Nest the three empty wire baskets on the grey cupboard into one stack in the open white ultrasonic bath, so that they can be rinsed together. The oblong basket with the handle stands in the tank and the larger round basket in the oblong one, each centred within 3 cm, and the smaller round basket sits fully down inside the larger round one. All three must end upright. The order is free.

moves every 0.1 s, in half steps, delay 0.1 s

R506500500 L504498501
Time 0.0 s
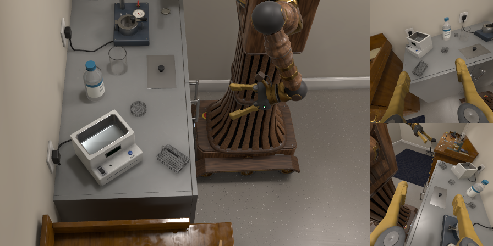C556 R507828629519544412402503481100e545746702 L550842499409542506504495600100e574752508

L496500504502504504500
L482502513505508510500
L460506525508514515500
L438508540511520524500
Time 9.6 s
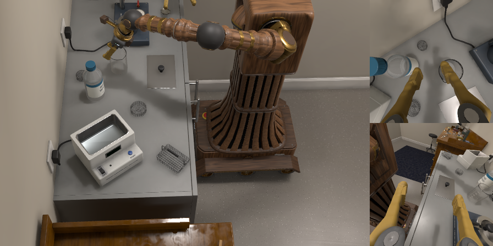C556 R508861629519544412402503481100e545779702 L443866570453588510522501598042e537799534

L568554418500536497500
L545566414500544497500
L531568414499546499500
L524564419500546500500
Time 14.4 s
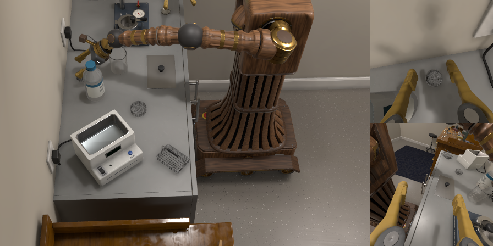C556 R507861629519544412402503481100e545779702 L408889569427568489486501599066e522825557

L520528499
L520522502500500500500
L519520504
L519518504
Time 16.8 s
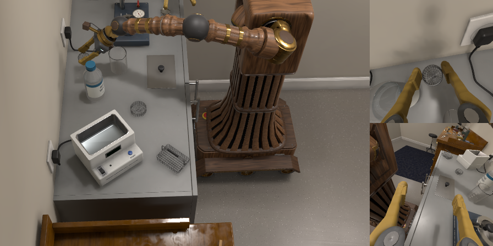C556 R507861629519544412402503481100e545779702 L415872572428568490486500599044e526811555

L616456507500492500500
L624478498499492501500
L624500476500490500500
L616512452500488500500
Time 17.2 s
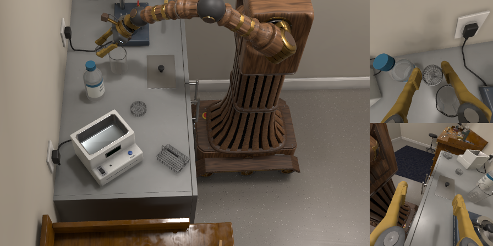C556 R507861629519544412402503481100e545779702 L433865572428568487482500598044e537790556

L596524423499486499500
R503498500 L576532404499484499500
L558544390501484499500
L550552388501484499500
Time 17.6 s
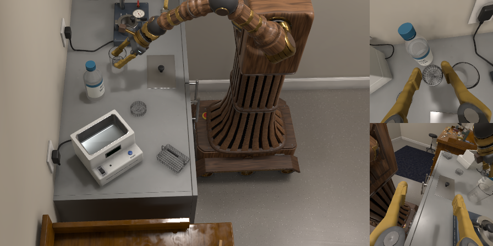C556 R508861629519544412402503481100e545779702 L448867562429568481475500597044e546780555

L547560391500484500500
L546562395499484499500
L542560405500486500500
L537554419500488500500
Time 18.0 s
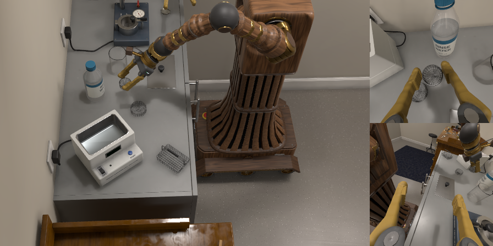C556 R507861629519544412402503481100e545779702 L455877543431568475466499594044e547784539

L529542440500490500500
L521530457
L513516477499496499500
hold
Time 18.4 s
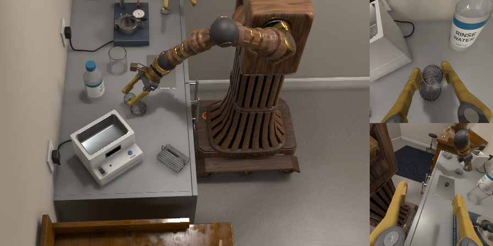C556 R507861629519544412402503481100e545779702 L460886531432568471460499592044e547789529

hold
hold
hold
Le483530486
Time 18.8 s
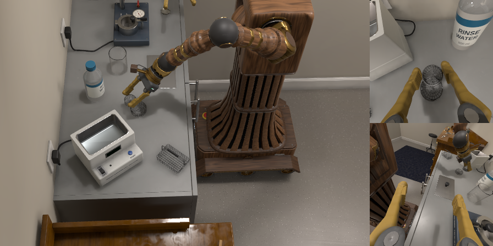C556 R507861629519544412402503481100e545779702 L460886530433568471460500592044e546789528

Le489548457
Le492564432
Le496574428
Le496580431
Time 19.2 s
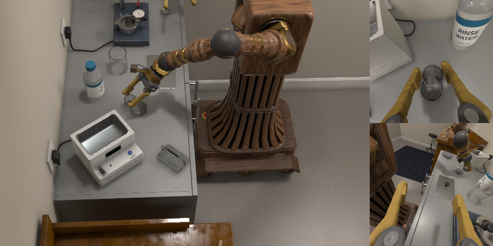C556 R507861629519544412402503481100e545779702 L460886530433568471460500592044e548794521

Le495586438
L504498498e494588445
Le494590454
Le494588462
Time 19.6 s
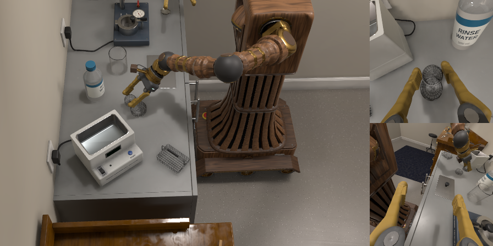C556 R507861629519544412402503481100e545779702 L460886530433568471460500592044e551806507

Le492588471
Le491576481
hold
hold
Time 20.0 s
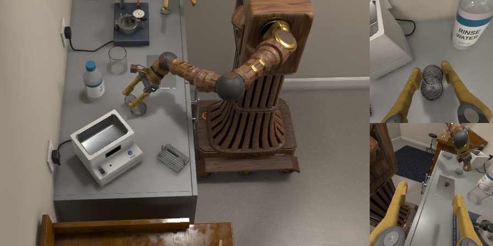C556 R507861629519544412402503481100e545779702 L460886530433568471460500591044e553820499

hold
hold
hold
L515504498
L528510496
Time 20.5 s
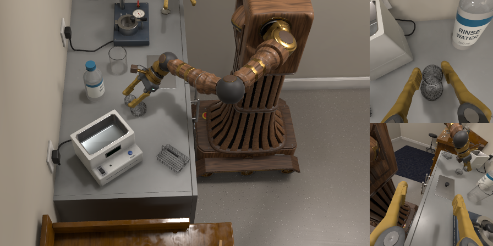C556 R507861629519544412402503481100e545779702 L460886530433568471460500592044e553823498

L538516494
L539522496
L531526496
L521528498
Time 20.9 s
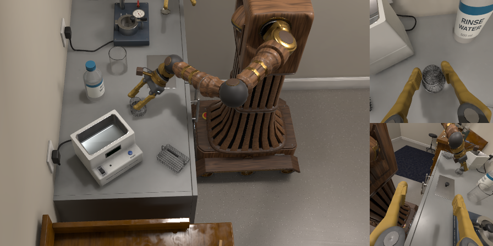C556 R507861629519544412402503481100e545779702 L466889529433568471460500592044e556824495

L513528498
L506524500500502500532
L504516501
hold
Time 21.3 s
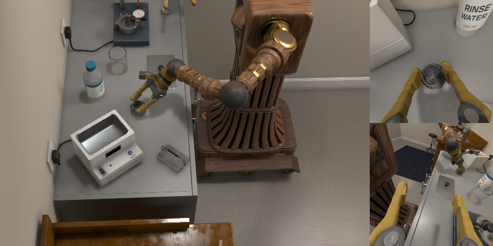C556 R507861629519544412402503481100e545779702 L467894529433568471460500592051e556826495

hold
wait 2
L506500500500500497500
L513504504504500490500
L521508506508500480500
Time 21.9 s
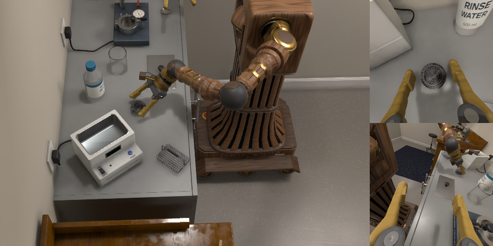C556 R507861629519544412402503481100e545779702 L467895529433568471461500592076e556827495

L527510509512498476500
L527508509511500477500
L520504508507500484500
hold
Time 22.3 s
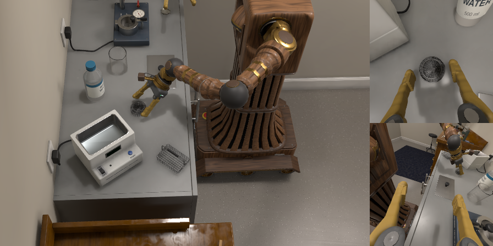C556 R507861629519544412402503481100e545779702 L471897530442577475460500592076e557825495

hold
hold
L503506500
L503514497
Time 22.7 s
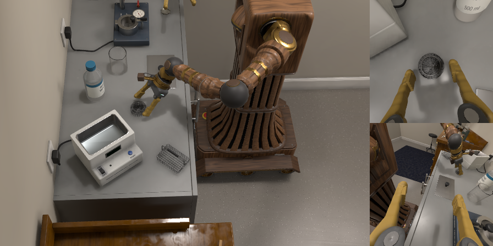C556 R507861629519544412402503481100e545779702 L472897531445580476460500592076e557825495

L503518497
L503516497501500499500
L503510500
L503504500
